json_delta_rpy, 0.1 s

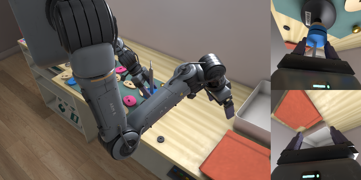R 468 -215 286, 34 0 -94, 0 100 0, 94. L 345 138 128, 40 -41 -82, 72 69 0, 62. Base. Camera -22 -716 948, 24 72 -65, 93 -37 -7

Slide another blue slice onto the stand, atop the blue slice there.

{"left": {"position": {"x": -0.1, "y": -0.1, "z": -0.4}, "grip": 0.56}}
